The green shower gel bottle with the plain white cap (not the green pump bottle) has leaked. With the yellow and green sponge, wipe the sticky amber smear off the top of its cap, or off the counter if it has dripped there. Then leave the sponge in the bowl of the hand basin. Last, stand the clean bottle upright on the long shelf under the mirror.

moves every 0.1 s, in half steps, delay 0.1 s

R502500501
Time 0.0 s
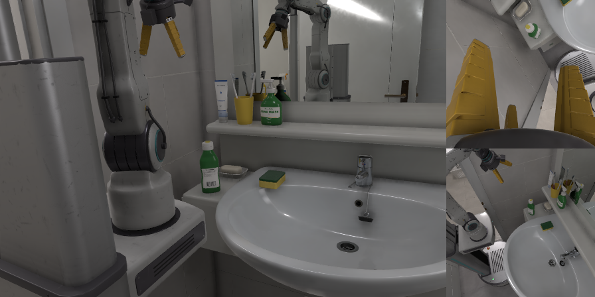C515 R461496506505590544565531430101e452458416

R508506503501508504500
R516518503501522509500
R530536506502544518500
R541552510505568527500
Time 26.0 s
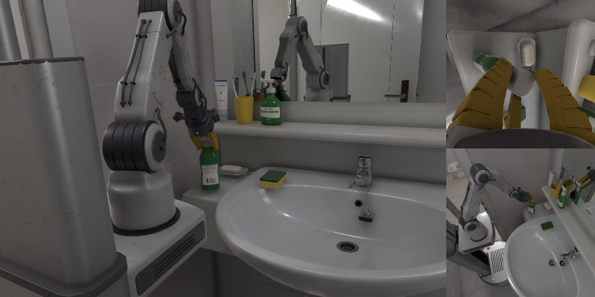C515 R483575545515576563518435574041e464475469

R491494545500494500500
R489498549
R490498547502496501500
R491500544502496501500
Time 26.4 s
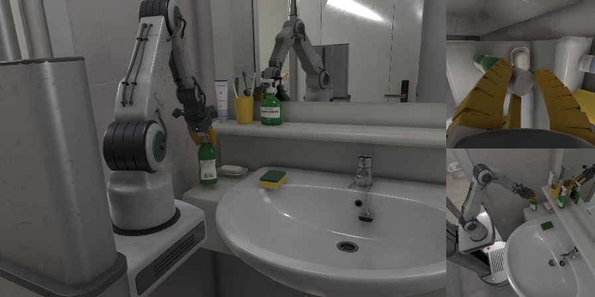C515 R480574555513576563516436575041e464478473

R492504535
R495510521500498500500
R500514506
R500514500
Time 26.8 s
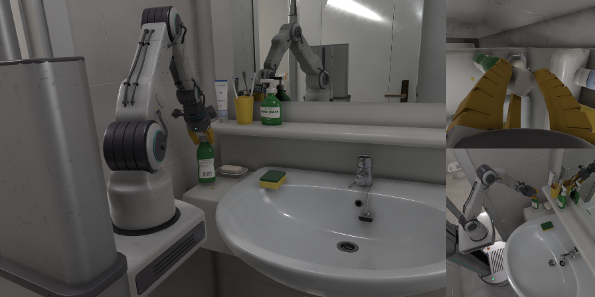C515 R479576562512577563514436575041e463482477

R501512498
hold
hold
R503500497
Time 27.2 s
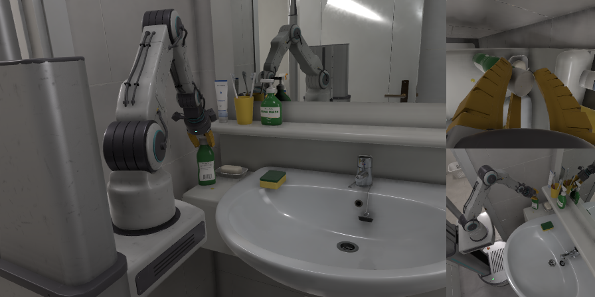C515 R479578562512576564514435575041e463483479

hold
R503500499500500500525
hold
hold
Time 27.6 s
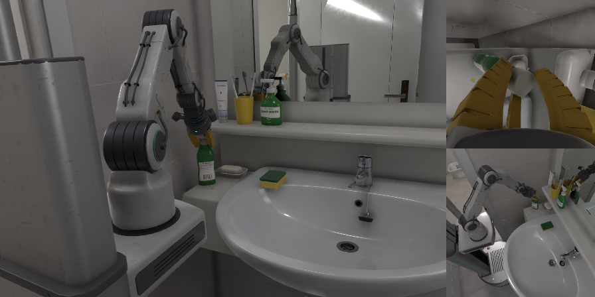C515 R479578562512576564514435575041e463483479

hold
hold
hold
R501500496500500500503
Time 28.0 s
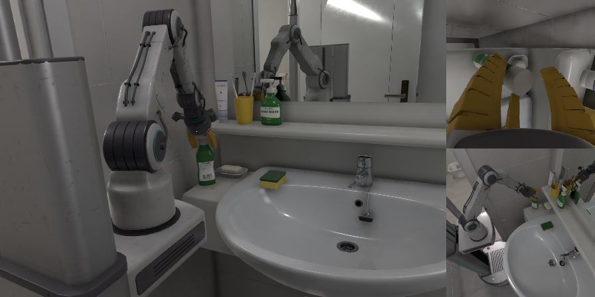C515 R479579562512576564514435575063e463483479

R499492489
R498480482500500500504
R498464468
R503452454500502500505
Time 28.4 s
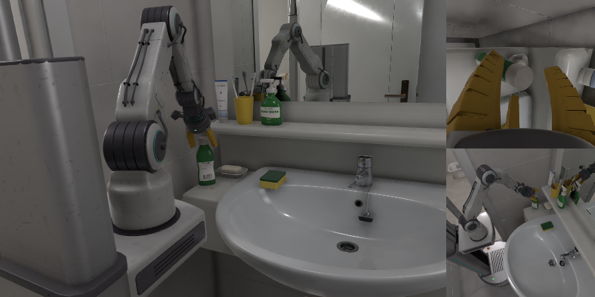C515 R478576559512576564514435575070e463481477

R530460445497508501500
R561478441493514502504
R582496440490520503500
R594504442490522503504
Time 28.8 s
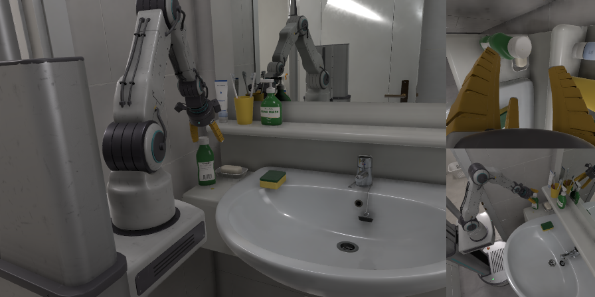C515 R486569548516578560520438576080e464474467

R599508441490524503500
R601510440490524503504
R601510440490524505500
R603512442490524505505
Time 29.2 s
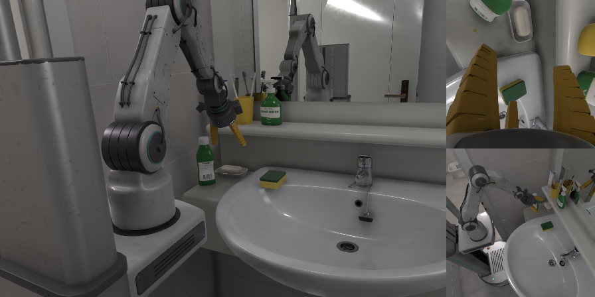C515 R506571536524582551535443575089e471472463

R600528450489520502500
R594548461487512500505
R579564472485504499500
R565570484488496498500
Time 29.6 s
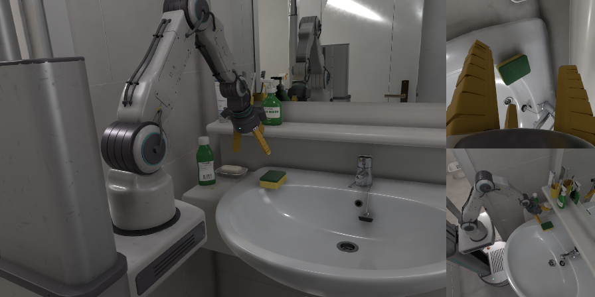C515 R525578527528587541545451575099e481476463

R545556492491494497500
R529536495494496498500
R514516496
hold
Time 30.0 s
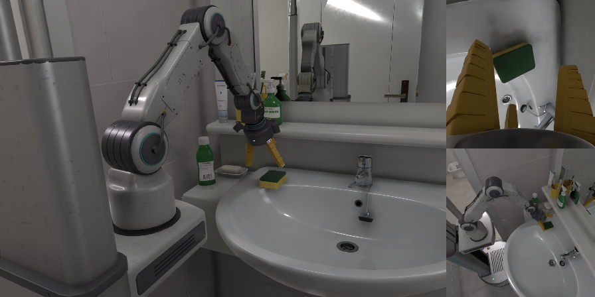C515 R533589525528589536542455579099e489484468

hold
hold
hold
hold
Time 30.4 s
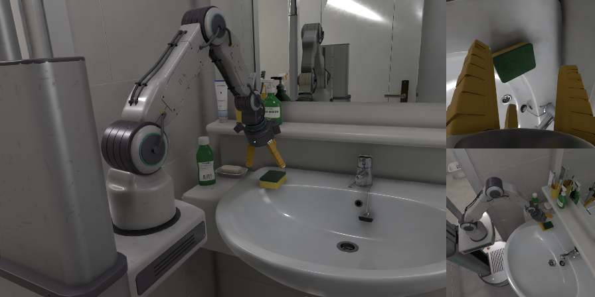C515 R533589525528589536542455579099e490485469

hold
R502502501
R505510504
R511520510
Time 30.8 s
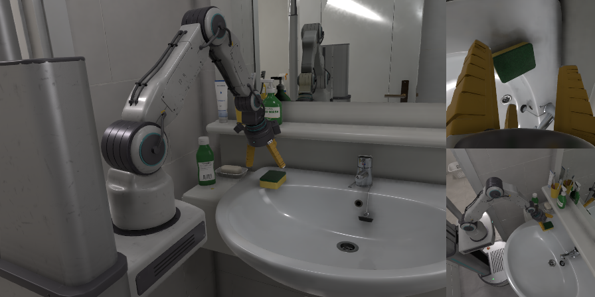C515 R534589525528589536542455579099e490485469

R519536519
R523550525500500500492
R522554522
R516546516500500500489
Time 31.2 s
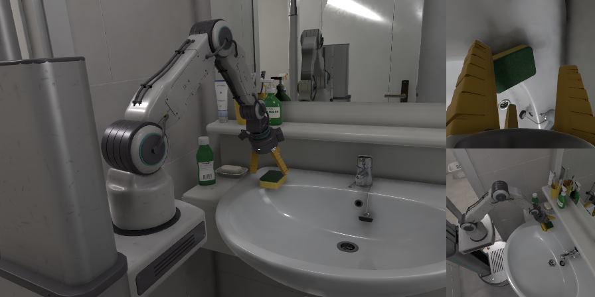C515 R537598530528589536542455579099e494492473

R509536510
R506526506
R503514503
R502504501
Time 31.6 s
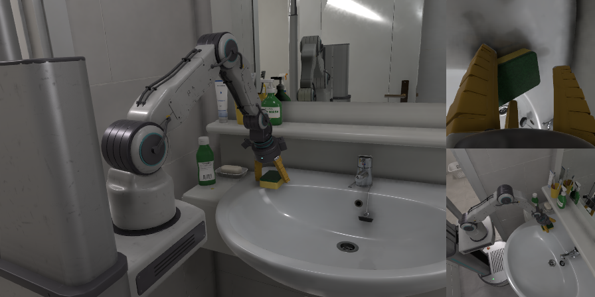C515 R539605532528589536542455579088e497499477

hold
R501500498500500500460
R501500498500500500460
R501500498500500500460
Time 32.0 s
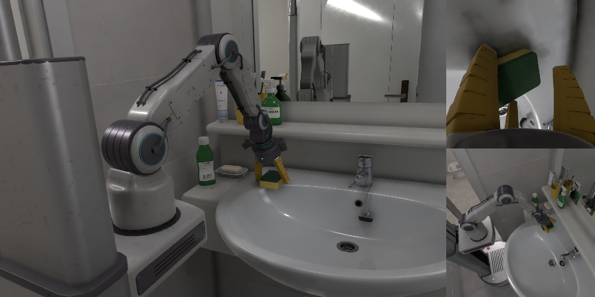C515 R539605532528589536542455579088e497499477

R500500500500500500460
R500498500500500500462
hold
hold
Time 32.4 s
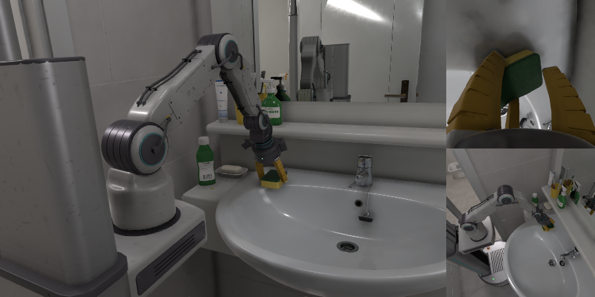C515 R539605532528589536542455579063e497499477

R501500498
hold
hold
hold
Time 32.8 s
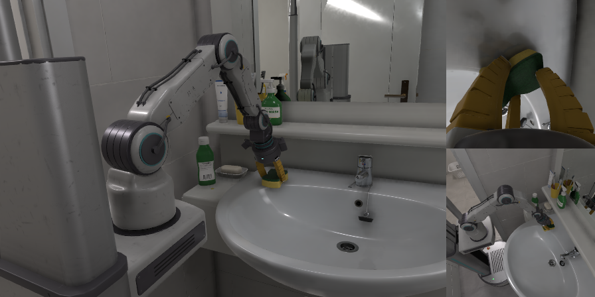C515 R540605532528589536542455579047e497499477

hold
R493492491
R481484481
R466468465500498500500
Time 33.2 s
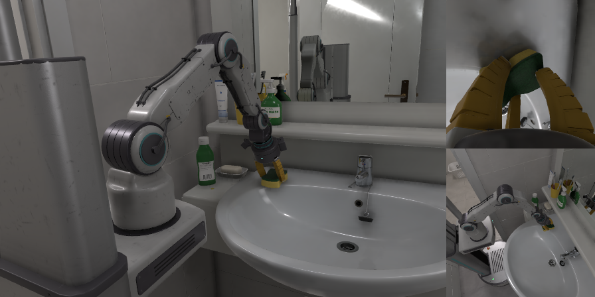C515 R538604531528589536542455579047e497499477

R449456451
R432450447500494500500
R416458454500490500500
R403476479500484500500
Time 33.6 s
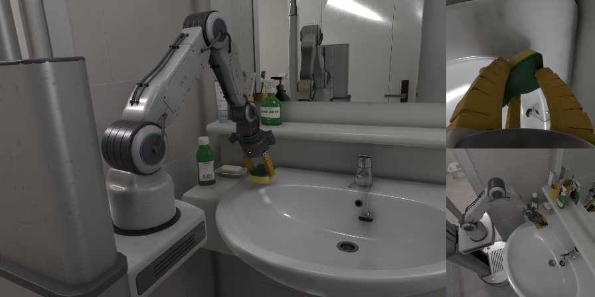C515 R526595521527589537539455580047e490487471

R394492501499478502500
R388504516499474502500
R389508521499474502500
R393514527499474502500
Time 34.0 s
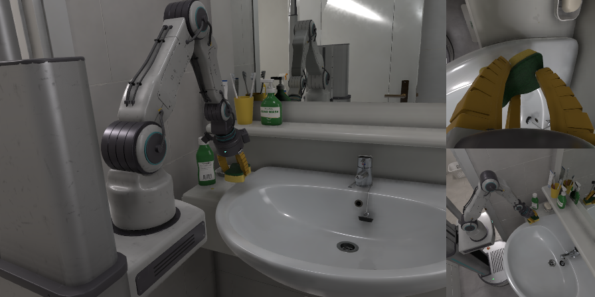C515 R504594521521589540525455586047e479480470

R400524533500474500500
R418542541500478500500
R439556547500482500500
R463558540500490500500
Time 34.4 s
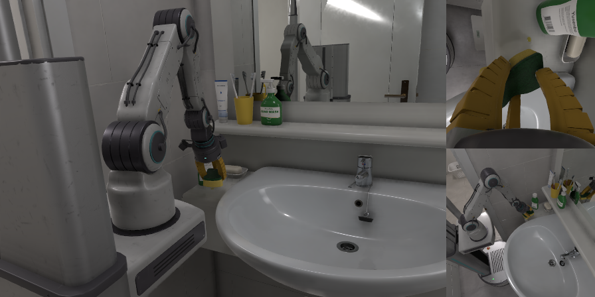C515 R486601529514589543510455589047e471483477

R480554527500494500500
R493542519502498501500
R503530516
R511514518500502500500
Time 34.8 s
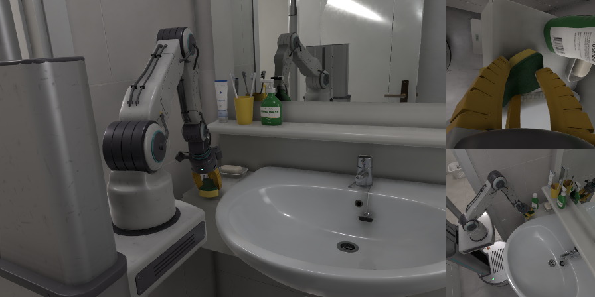C515 R482611534512589544507455589047e470493486

R516504522
R516500522500502500500
R516500522
R516500522500502500500
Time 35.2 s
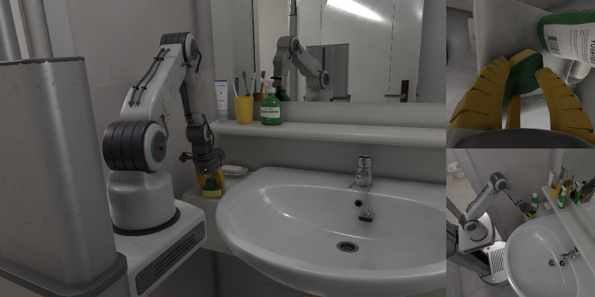C515 R485613539512589544508455589047e471496488

R514500522
R510502514
R505504504
R503506499
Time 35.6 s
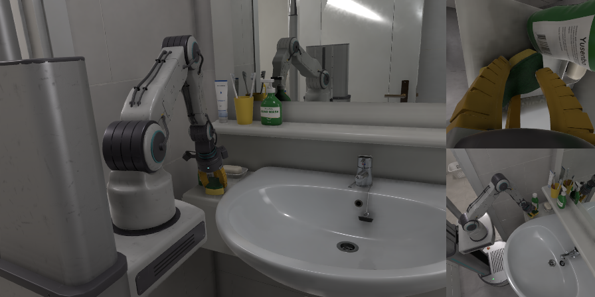C515 R487613543512589543508456589047e472498489

R501504498
R498504499
R494504498
R493502495
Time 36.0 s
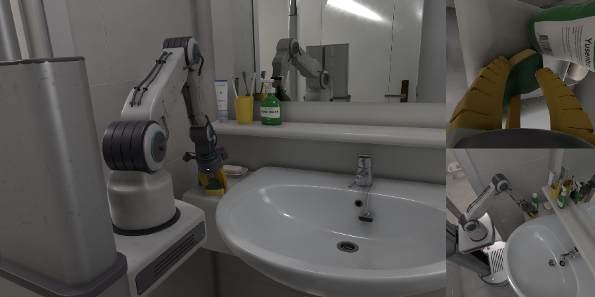C515 R487614543512589543508455589047e472499490

R494500492
R499500489
R504500489
R501500484
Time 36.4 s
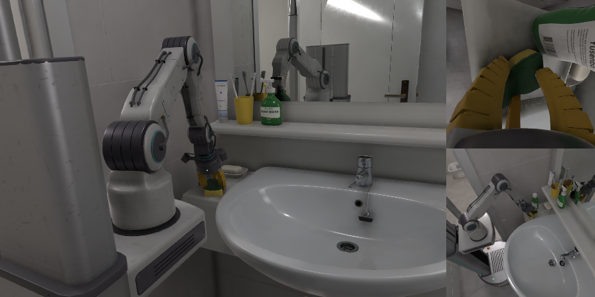C515 R486614542512589544508455589047e472499490

R494500481
R488498479
R486492478500498500500
R488470481
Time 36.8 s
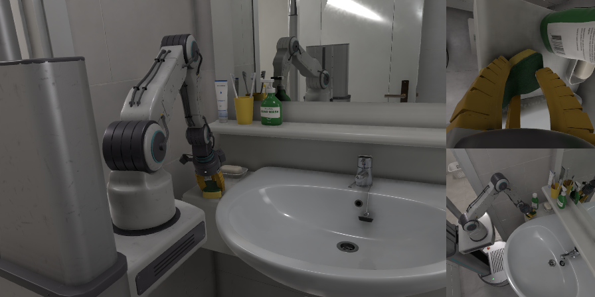C515 R484614538512589543508455589047e471498489

R491444482
R501426479
R514424473500504500500
R545440463500512500500
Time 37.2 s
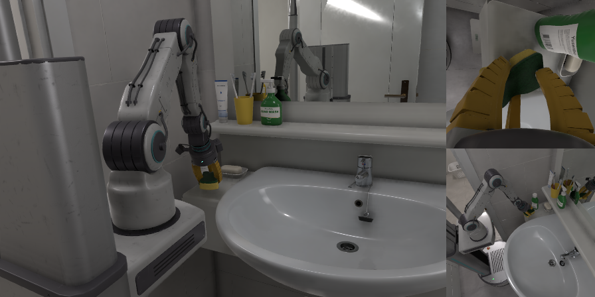C515 R483602533512589544508455589047e469488483

R575460454500522500500
R594472448500526500500
R597478445500528500500
R596482449500526500500
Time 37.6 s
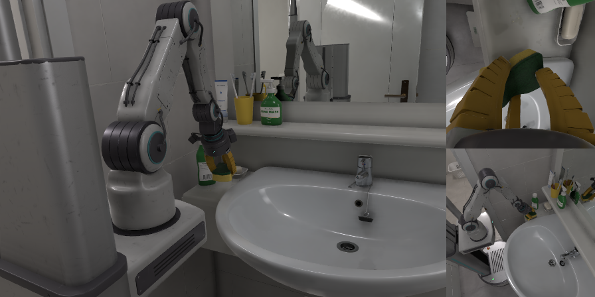C515 R498593524519589542522455587047e474480472

R588484454500524500500
R567488464498518499500
R545490475498510499500
R524494487500504500500
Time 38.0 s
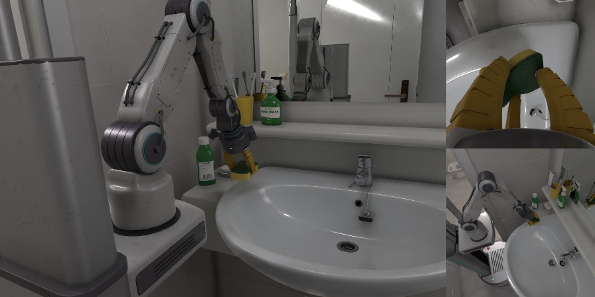C515 R513590516524589538535455582047e481478466

R511498493500502500500
hold
R503502499
hold
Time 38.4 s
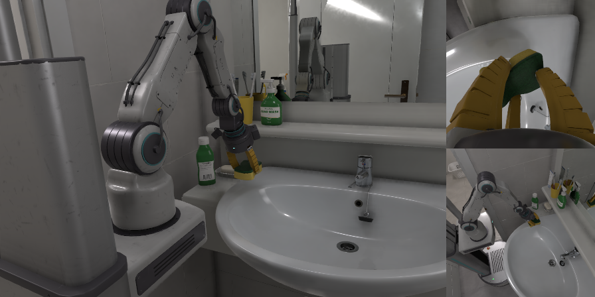C515 R515590514525589538536455582047e482477465

R508502494500502500500
R518506485500506500500
R536514470500512500500
R554520453500518500500
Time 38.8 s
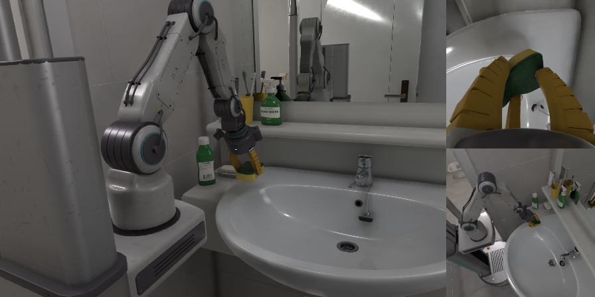C515 R518591512526589537538455581047e483478464

R570528444500522500500
R577534436500524500500
R581542437500526500500
R582548440500524500500
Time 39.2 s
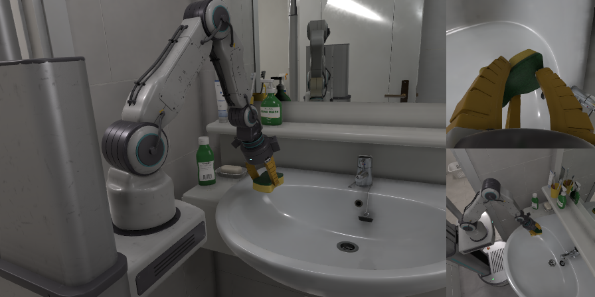C515 R532597501532589532551456574047e492481462

R583556444501522498500
R580562447501520498500
R577564448500520500500
R577564448500520500500
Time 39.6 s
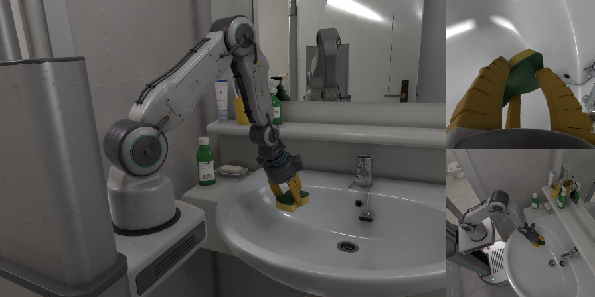C515 R549610490537589527562455564047e506492460

R576564450500518500500
R573566453500516500500
R564568461500514500500
R552570472501510498500
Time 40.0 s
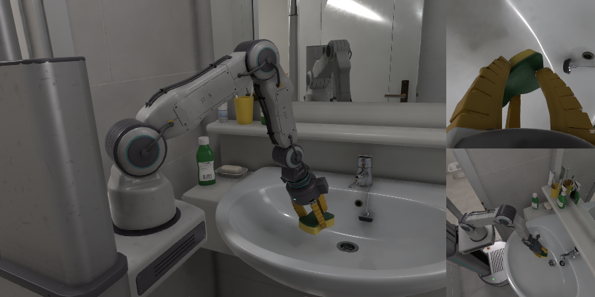C515 R564624480539589521570456556047e519505457

R538570481501508498500
R527566488
R517552493
R508534496
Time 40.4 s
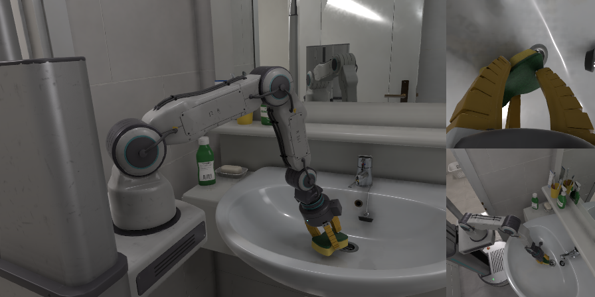C515 R572639477541589519573456552047e526520455

R501518498
hold
R500500500
hold
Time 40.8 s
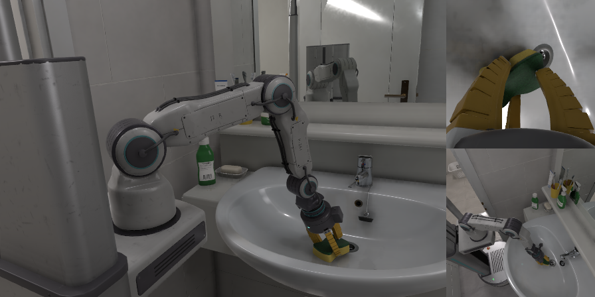C515 R572642477541589519573455552047e527525455

hold
hold
hold
R497498501
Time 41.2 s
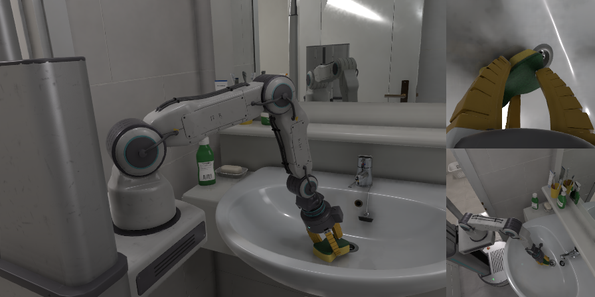C515 R572642477541589519573455552047e527525455

hold
hold
hold
R500500500500500500529
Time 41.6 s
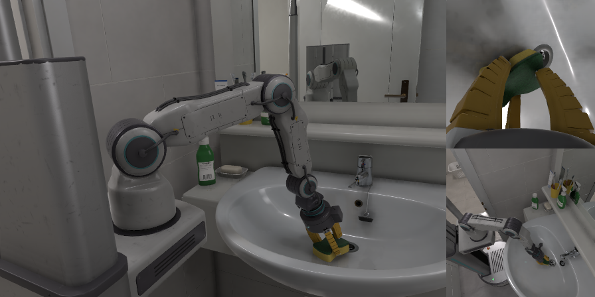C515 R572642477541589519573455552047e527525455

hold
hold
hold
hold
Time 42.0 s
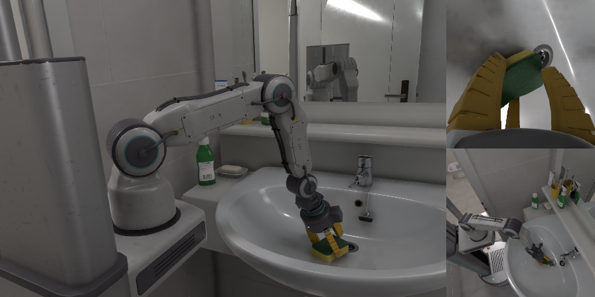C515 R572642477541589519573455552065e527525455

hold
R500496500
R500486500
R498468499500500500505
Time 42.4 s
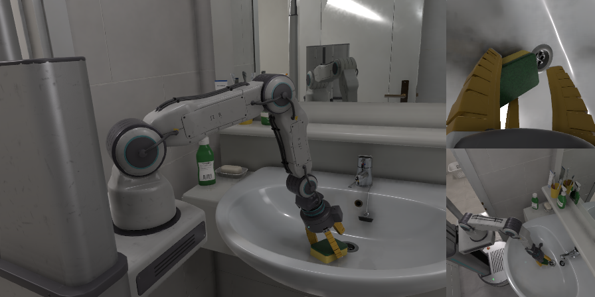C515 R572641477541589519573455552076e527525455

R494444500
R483426505500498500507
R468422520501494498500
R452426536501488498500
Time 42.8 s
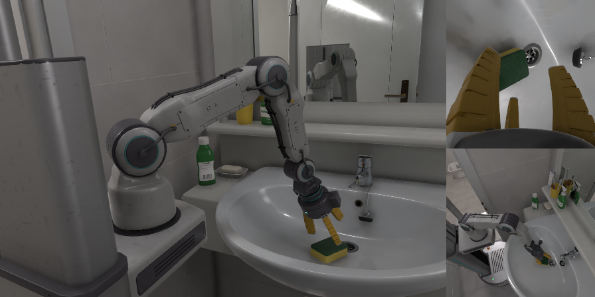C515 R570629478541589520572455553083e524515455

R439432549501484498500
R432438557501482496500
R429442558503480497500
R428442560503480497500
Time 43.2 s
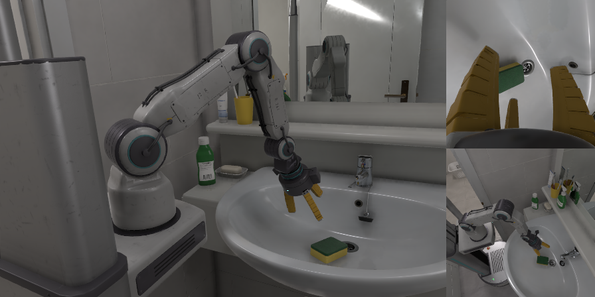C515 R557615488540588526564452561084e514500459

R428442560503480497500
R428442560503480497500
R427442559503478499500
R427442559503478499500
